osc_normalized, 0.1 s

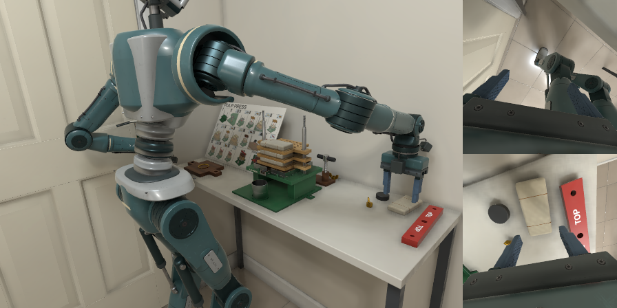R 503 -482 828, -1 -1 -100, -6 -100 1, 71. L 119 270 716, -3 -11 -99, 29 -95 9, 110. Base. Camera -377 -803 1239, 59 75 -30, 77 -63 -7

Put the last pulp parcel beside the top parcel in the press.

[0.013, -0.001, -0.057, 0.002, 0.001, -0.010, -0.26, 0.000, 0.000, 0.000, 0.000, 0.000, 0.000, -1.00, 0.000, 0.000, 0.000]
